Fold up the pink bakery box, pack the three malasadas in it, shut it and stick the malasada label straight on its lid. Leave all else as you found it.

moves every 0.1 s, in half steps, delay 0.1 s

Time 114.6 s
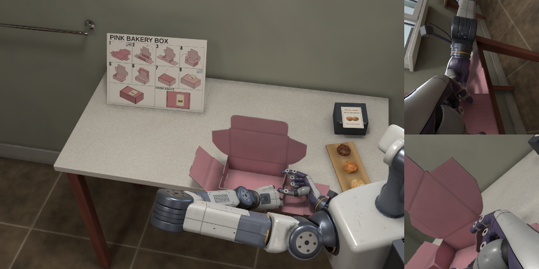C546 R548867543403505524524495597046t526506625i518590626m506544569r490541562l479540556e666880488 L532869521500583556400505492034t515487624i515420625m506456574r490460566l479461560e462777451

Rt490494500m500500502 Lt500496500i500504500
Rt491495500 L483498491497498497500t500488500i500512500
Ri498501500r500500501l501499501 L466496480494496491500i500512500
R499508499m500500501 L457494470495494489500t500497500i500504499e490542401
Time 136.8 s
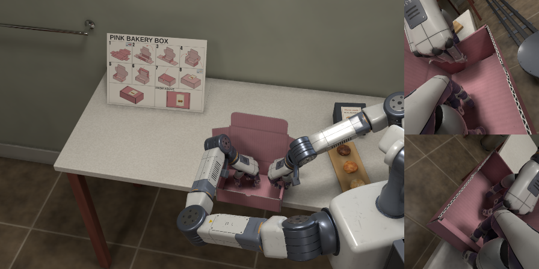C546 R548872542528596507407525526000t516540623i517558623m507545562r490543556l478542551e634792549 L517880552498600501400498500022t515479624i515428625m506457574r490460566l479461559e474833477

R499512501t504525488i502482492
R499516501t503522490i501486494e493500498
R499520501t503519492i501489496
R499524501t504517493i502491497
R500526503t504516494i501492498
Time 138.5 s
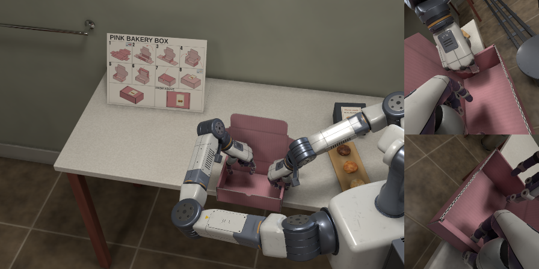C546 R549873542528596507407526525000t516538623i517556622m507545561r490543556l478542551e634792549 L510859551496600500400496500035t515487624i515417626m506456574r490460566l479461559e471825478

R521500522500486500500m500500501 L470450495486480488500
R531500529500480500500 L465454495479470484500
R543500539500474500500 L460460494469456477500
R552502547499468499500 L461466491464446471500
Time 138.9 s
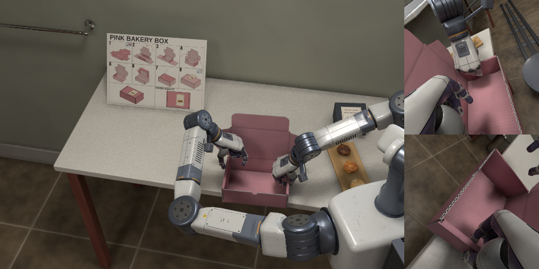C546 R554873547527596510405526515000t516538623i517556622m507546561r490542556l478542551e639792551 L504848550506599488402504483034t515487624i515419626m506456574r490460566l479461559e469820477

R560502556499464499500e568506507 L459478484457436464500
R566500562500460500500e571510504 L461486477451428461500
R573500569500454500500e574518501 L464492468445420458500
R574502570500454500500 L469496463448422458500
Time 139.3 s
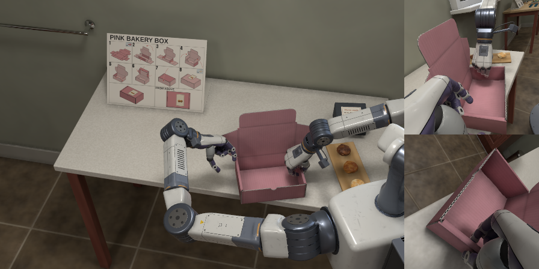C546 R566873559524596517404526489000t516538623i517556622m507546561r490542556l478542551e653794552 L497843545541586469424514437034t515487624i515420626m506456574r490460566l479461559e466820470

R550500546500470500500 L483498474465450473500
L496502490486480488500
R500500503499496499500
hold
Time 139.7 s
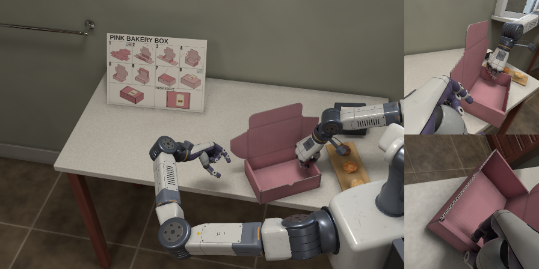C546 R575873567520596521407525472000t516538623i517556622m507546561r490542556l478542551e663797551 L495841541564570469449509414034t515487624i515420626m506456574r490460566l479461559e463819457

hold
hold
hold
R501500499 L501500499
L503498497
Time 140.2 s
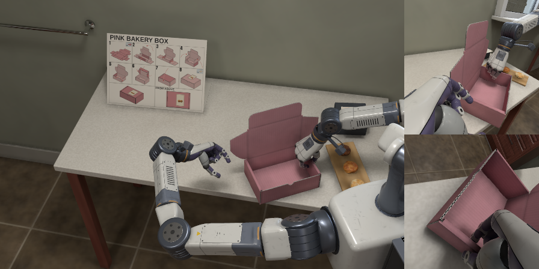C546 R574873567520596521408526472000t516538623i517556622m507546561r490542556l478542551e663797551 L495841541564570469449509414034t515487624i515420626m506456574r490460566l479461559e463819457

R503500497 L503498497
hold
hold
L500500500
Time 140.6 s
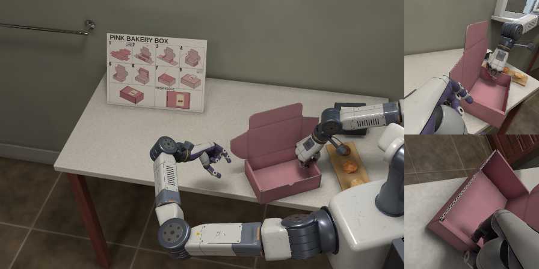C546 R575873567520596521408526472000t516538623i517556622m507546561r490542556l478542551e663797551 L496841541564570469449509414034t515487624i515420626m506456574r490460566l479461559e462819456

hold
R507500507 L501500501493494496500
R515500519500502500500 L503500506485486490500
R521500524 L503504511483480486500
R520500520 L503506517486476483500
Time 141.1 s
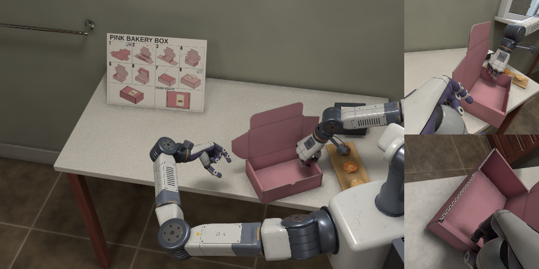C546 R576873569520596521407526472000t516538623i517556622m507546561r490542556l478542551e664797551 L496841541568566469453506412034t515487624i515420626m506456574r490460566l479461559e462819456

R513500513 L501508524493472482500
R506502506 L502510528502468482500
R501510501 L504516538513458476500
R500516500e493500501 L504522550524450468500
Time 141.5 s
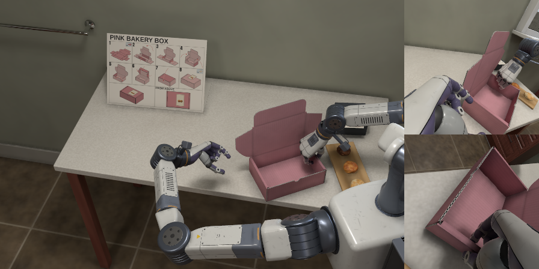C546 R579873572520596520407525472000t515538623i517556622m507546561r490542556l478542551e667798551 L497842546581555480472506404034t515487624i515420626m506456574r490460566l479461559e462820453

R500518500e496502501 L502528557532446464500
R501520501 L502534565536444465500
R501520501 L501530561533450471500
L501522535519468482500
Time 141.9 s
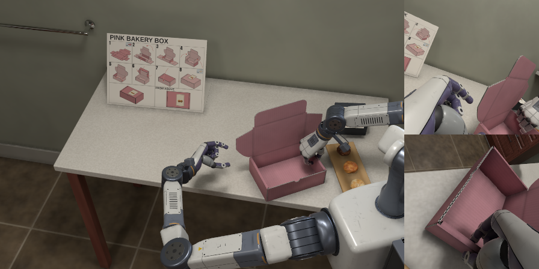C546 R579874572520596521407525473000t515538623i517556622m507546561r490542556l478542551e666798551 L498846559592534521512528405034t515487624i515420626m506456574r490460566l479461559e465831446

hold
hold
hold
hold
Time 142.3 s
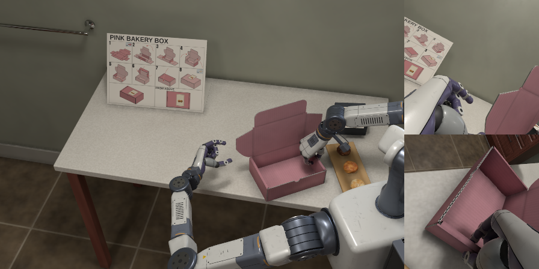C546 R579874572520596521407525473000t515538623i517556622m507546561r490542556l478542551e666798551 L498848564590525537527534410034t515487624i515420626m506456574r490460566l479461559e469839445

hold
L498504507
hold
hold
L499502504
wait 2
L518504507e508516500
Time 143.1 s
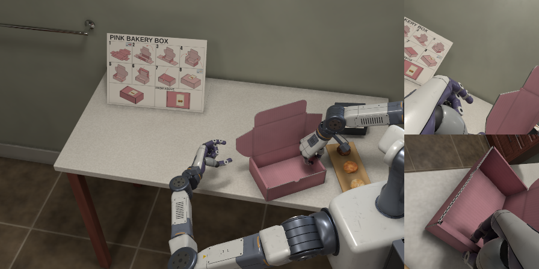C546 R579874572520596521407525473000t515538623i517556622m507546561r490542556l478542551e666798551 L498848564590525536527534410034t515487624i515420626m506456574r490460566l479461559e469839445

L549506513501498501500e520534500
L565508509503494500500e524540496
L558506499e521534485
L544504482501492499500e517526469
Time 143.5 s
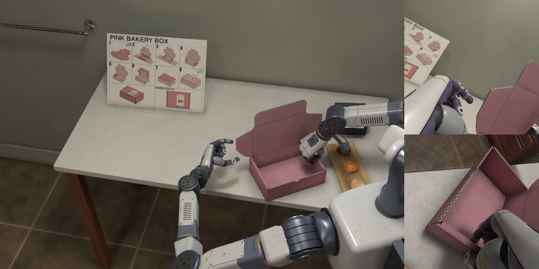C546 R579874572520596521407525473000t515538623i517556622m507546561r490542556l478542551e666798551 L507849565589525538529535411034t515487624i515420626m506456574r490460566l479461559e472844445

L532504466500492497500e516522454
L529504455501490496500e523528441
L533506454503486494500e533536437
L546506461502480493500e533532442
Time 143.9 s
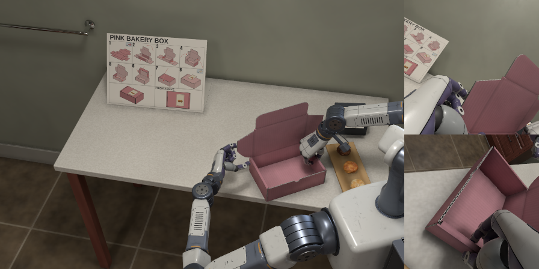C546 R579874572520596521407525473000t515538623i517556622m507546561r490542556l478542551e666798551 L514849559587523544534535413035t515487624i515418626m506456574r490460566l479461559e476850436

L556502474500476492500i501503500
L564498488494470491500i501504500
R501520501 L575500500487464490500i501506500m501500501
L576498512483460488500i501508500e465468550
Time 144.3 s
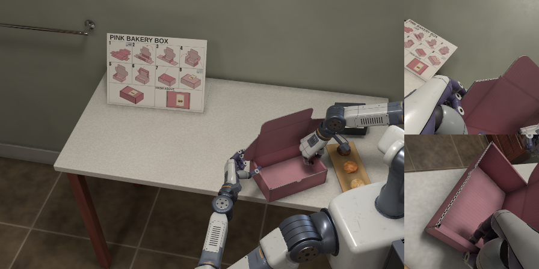C546 R579874572520596521407525473000t515537623i517555622m507545561r490542556l478542551e666798551 L523849553578518559552533421037t515487624i515414625m506457573r490460566l479461559e479853427

L569500522483458488500i501508500
L559504532483462491500i501508499
L550504537485468493500i501509499
L536502534487478496500i501506500
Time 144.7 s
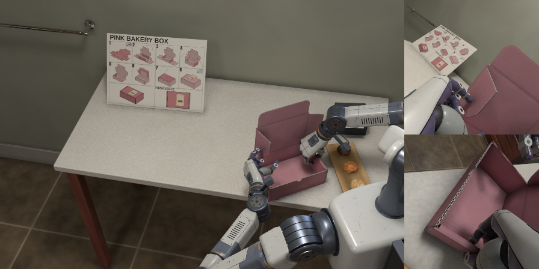C546 R579874572519596521407525473000t515537623i517555622m507546562r490542556l478542551e667798551 L536848557559520578576521438034t515487624i515420625m507457574r490460566l479461559e479853438

L521502524492488497500
L505502511497500500500i500500501
L494502500501508501500i500498500
L475506486507520504500i499497500
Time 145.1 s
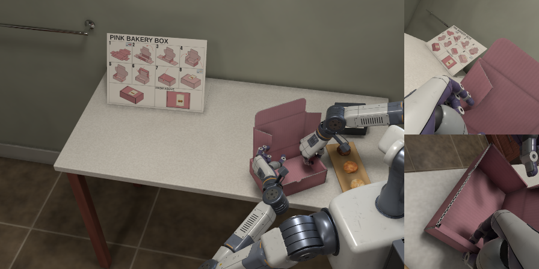C546 R579874572520596521407525473000t515537623i517555622m507546562r490542556l478542551e666798551 L540847561551523583582515445031t515487624i516425625m507457574r490460566l479461559e485860447

L455506471514536509500i499496500
L442508469517546512500i499495501
L438508482517548509500i500496501
L438510493514542509500i500497500
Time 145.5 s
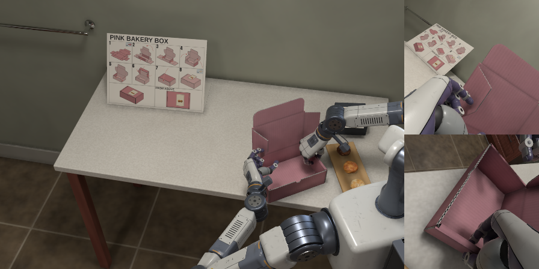C546 R579874572520596521407525473000t515537623i517555622m507546562r490542556l478542551e666798551 L533848555567519572567525431033t515487624i515422625m507457574r490460566l479461559e475849434

L436512498510534510500
L441506488504526513500e527526476
L447498471498520516500i500501500e490480476
L454488453493516518500
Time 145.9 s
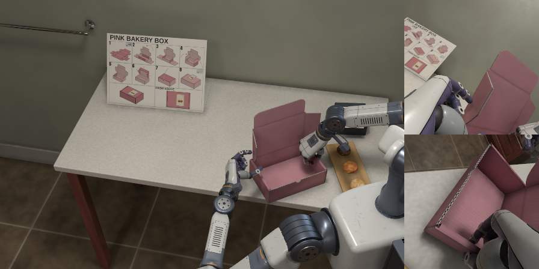C546 R579874572520596521407525473000t515537623i517555622m507546562r490542556l478542551e666798551 L521849552582520554546535418034t515487624i515419625m507457574r490460566l479461559e482855426

L458482437488516520500
L474484450488512517500
L489492477
L499500499
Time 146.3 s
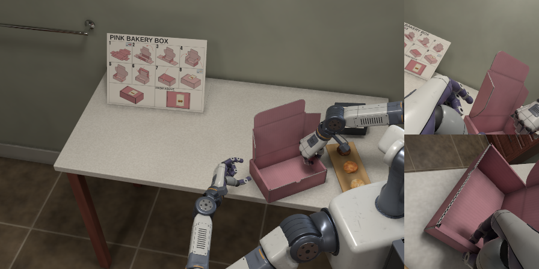C546 R579874572520596521407525473000t515537623i517555622m507546562r490542556l478542551e666798551 L513846541583534544532534412034t515487624i515420625m507457574r490460566l479461559e474841417

L499502504500502500500
L499502504
hold
Rt506540478i505472484
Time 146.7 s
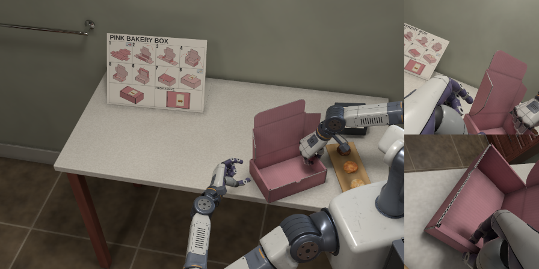C546 R579874572520596521407525473000t515537623i517555622m507546562r490542556l478542551e666798551 L512846540583535543531534411034t515487624i515420625m507457574r490460566l479461559e474840417

R503518500t502520492i502486494 L497500500497506506500
R503514500t500499500i500500501m500500501 L494494494496518515500
R504508501t500498500i500502500 L493488490494528523500
R504500501t500497500i500504500 L493486487493530524500e466444525
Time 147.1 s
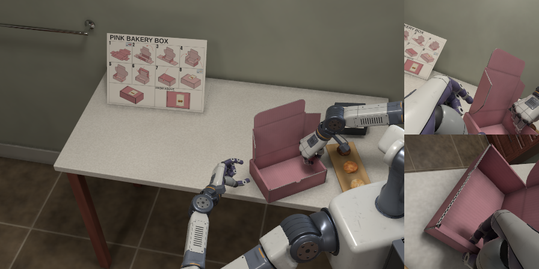C546 R579874572520596521407525472000t514536624i517555622m507546562r490542556l478542551e666798551 L512846539584540537524534409034t515487624i515420625m507457574r490460566l479461559e472838418

R504478501499502501500t501485500i500515502m500500502r500499502l500499502 L493486487491530525500
R501450501497502506500t501470499i499533502m500498507r500499504l501498503 L495484486491532525500
R503428500491506511500t501471500i499532502m500498508r500497505l501498506 L496484487493532527500
R504418501487510515500t500482500i499517501m499500506r500499506l500500504e534474492 L496484487493532527500
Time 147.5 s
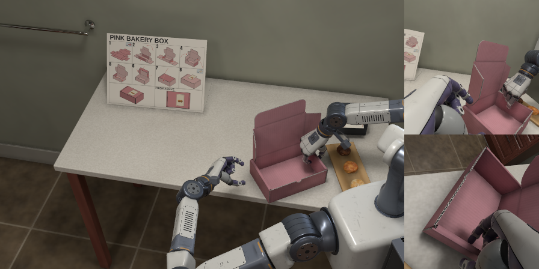C546 R579869572519596519407524473024t515520624i516573625m507545565r490542558l478541553e668796551 L511843535581556516497531405034t515487624i515420625m507457574r490460566l479461559e465826424

R517434509484524518500t499494500m499499505l500500503 L495484489491532525500
R535466516484542518500m500499504r500501503l500500502 L495484489491530525500
R563490528483564520500r500500502 L497484491493530527500
R591496539483580520500r500500502e604496460 L500484492493532527500
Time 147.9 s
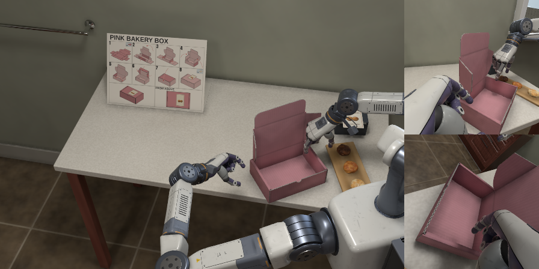C546 R582856573509599508401510488049t515503624i515590626m506544573r490540564l478540558e678793548 L509841532570571495471523407034t515487624i515420625m507457574r490460566l479461559e462820431

R601498544484576515500l500499501e602492453 L502482490493532524500
R597500542489556511500e581498457 L500482489493530524500
R576502543493516504500e551526472 L499486490493528524500
R555506547497470500500e516554493 L500486494494526523500
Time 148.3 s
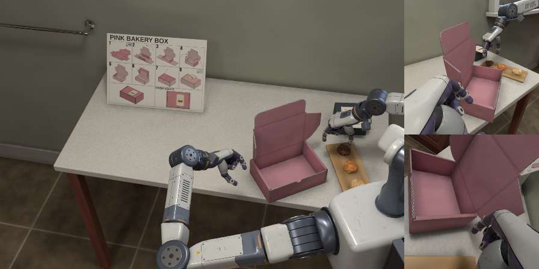C546 R601856581498600495407500537049t514503624i515590626m506543574r490540566l478539559e697793540 L508837529553582478448511415034t515487624i515420625m507457574r490460566l479461559e462822442

R536512543499448499500l501500500e484564510 L501490496494524520500
R518508527499462501500e486538508 L500494497
Re493510504 L499496499e501500510
R500498497
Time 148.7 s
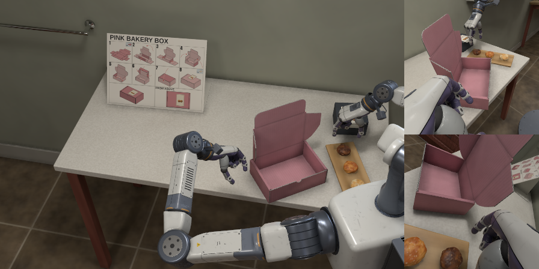C546 R610857589499600493401500514049t514503624i515590626m506543574r490540566l479539559e697802540 L508835528538587468435500424034t515487624i515420625m507457574r490460566l479461559e463823451

L500498497500500500500
hold
Rt501498501i501503500m499500506r500499501
Rt501494501i502508500m499506525r499499516l501498506 L500500503
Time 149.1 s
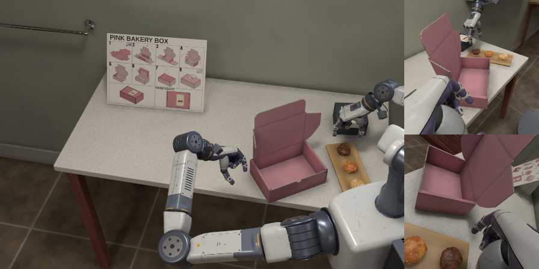C546 R610857588499600493401500514049t514503624i515590626m506543574r490540566l479539559e697802540 L508835527538587467435500424034t515487624i515420625m507457574r490460566l479461559e463823451

Rt500489500i504512499m498530544r498511540l500502529
Rt500488498i502511498m501553541r497542552l496527546
Ri501503499m500556524r498566536l491561536
Rm499535506l493557513
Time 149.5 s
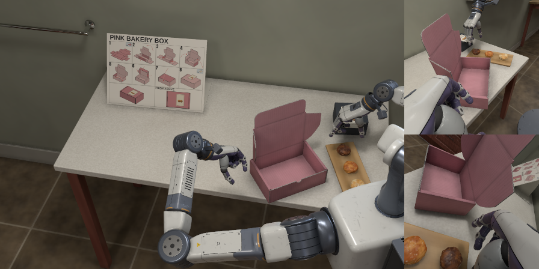C546 R610857588499600493401500514080t515491624i520604625m506570620r488552609l479542591e697802540 L508835527538587467435500424034t515487624i515420625m507457574r490460566l479461559e463823451

Rm499515500l497533496
Rr500508498l501511495
Rl500507496
Rl499506497
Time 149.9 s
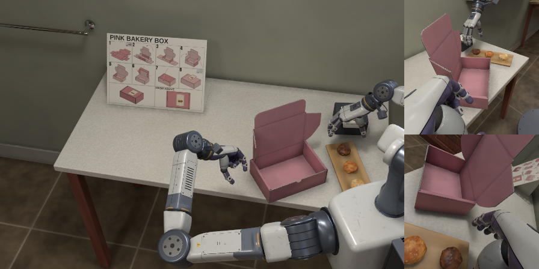C546 R610857589499600493401500514096t515488623i521605624m504606625r487605622l472598605e697802540 L508835528538587467435500424034t515487624i515420625m507457574r490460566l479461559e463823451

Rl499504498
hold
hold
hold
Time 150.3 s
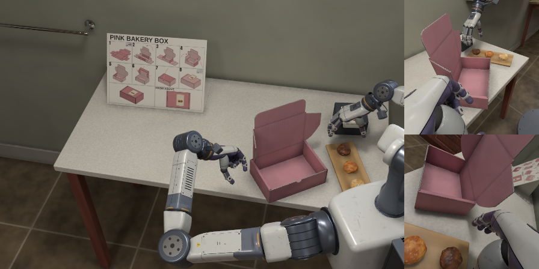C546 R610857589499600493401500514096t515488623i521605624m504606625r487607622l472604602e697802540 L508835528538587467435500424034t515487624i515420625m507457574r490460566l479461559e463823451

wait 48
R500530500500496500500t500510501i500490501m500492500r500492500l501494503
R500558500500494500500m500488500r500488500l501491505
R501570499500494500500t500509501i500492501m500488500r500488500
R500560500500496500500t500507500i500494500m500495500r500495500l500494503
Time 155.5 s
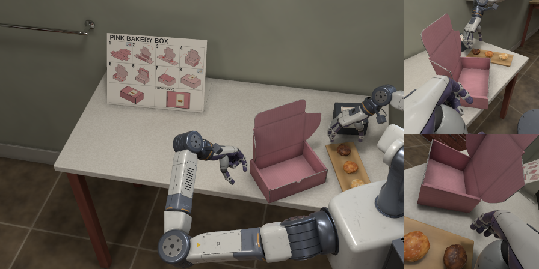C546 R610865588499600493401500511084t515497624i521596625m504597625r487597622l472598606e696805540 L508835528538587467435500424034t515487624i515420625m507457574r490460566l479461559e463823451

R500548500t500503500i500498500m499500500r500496500
R500540500t500513501i500493501m500497500e497510500
R500532500t500502500i500499500m500497500e496508501
R500526500i500499500
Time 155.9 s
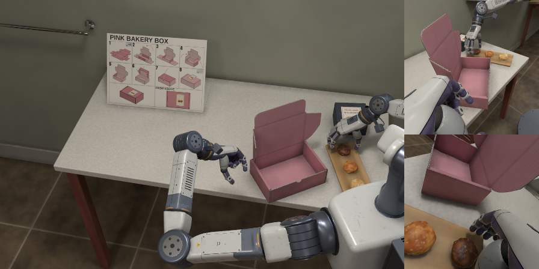C546 R610875588499600493400500510070t515506625i521590626m504592625r487592622l472593608e695810540 L508835528538587467435500424034t515487624i515420625m507457574r490460566l479461559e463823451

R500516500
Rt500498500
hold
hold
Rt502515500i500485500m500485500r500485500l497498501
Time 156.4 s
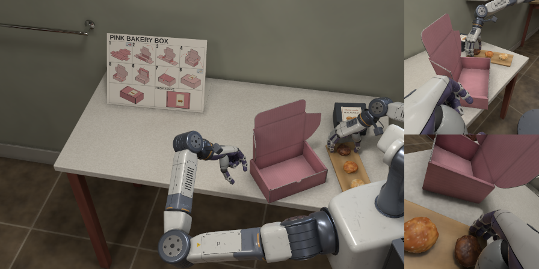C546 R610877588499600493400500510072t515503624i521590625m504591625r487591622l472593608e695812540 L508835528538587467435500424034t515487624i515420625m507457574r490460566l479461559e463823451

Ri500483500r499485501l495490503
Ri500486500m499485499r499486501
Rm500488499r500487500l499492502
Rm500496500r501487499l502493501
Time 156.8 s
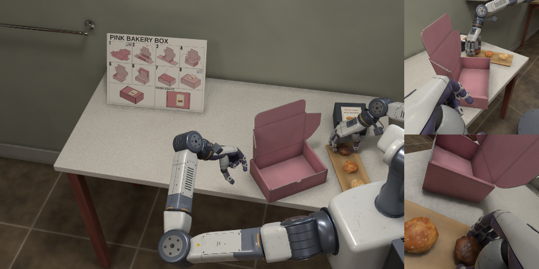C546 R610877588499600493400500510044t517516624i521575626m504576625r487577622l468585611e695812540 L508835528538587467435500424034t515487624i515420625m507457574r490460566l479461559e463823451

Rm500501500r501490499
Rm500504500l501496500
Rl501497500
Rl501496499
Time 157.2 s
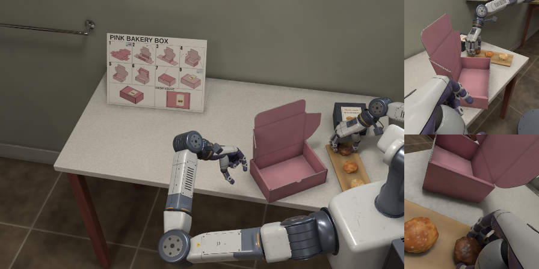C546 R610877588499600493400500510041t517517624i521573626m504574625r488563622l470577611e695812540 L508835528538587467435500424034t515487624i515420625m507457574r490460566l479461559e463823451

Rl501496499
Rl501496499
Rl502495499
R499498499l502495499
R499490499
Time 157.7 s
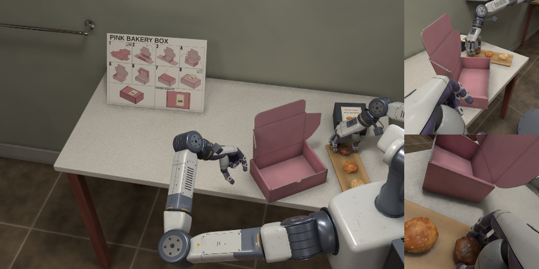C546 R610877588499600493400500510042t517517624i521573626m504575625r488563622l471571610e695812540 L508835528538587467435500424034t515487624i515420625m507457574r490460566l479461559e463823451

R500478500
R501464501
R500454500
R500438500
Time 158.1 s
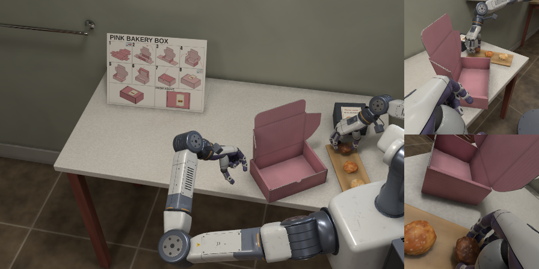C546 R610873588499600493400500510042t517517624i521573626m504575625r488563622l473567609e695810540 L508835528538587467435500424034t515487624i515420625m507457574r490460566l479461559e463823451

R500430500e506468500
R500452500e501476501
Re500488500
R501500499
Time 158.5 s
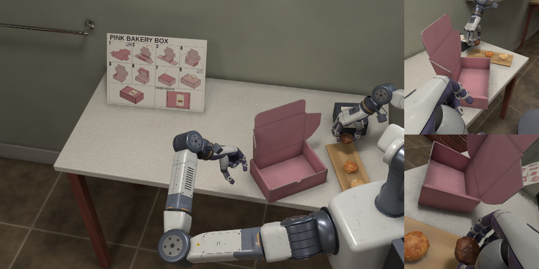C546 R610861588499600493400500510042t517517624i521573626m504575625r488563622l473567609e696805540 L508835528538587467435500424034t515487624i515420625m507457574r490460566l479461559e463823451

hold
R498496510
R491482562501502499500
R484466613501504499500
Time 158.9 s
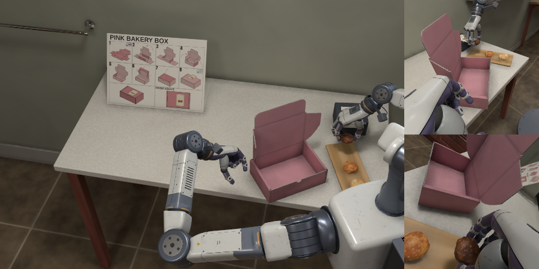C546 R610861589499600493400500510042t517517624i521573626m504575625r488563622l473567609e696804540 L508835528538587467435500424034t515487624i515420625m507457574r490460566l479461559e463822451

R483466609500508500500
R489476569500512500500e450486521
R501486499500520500500e518482493
R511492434503526500500e580476467
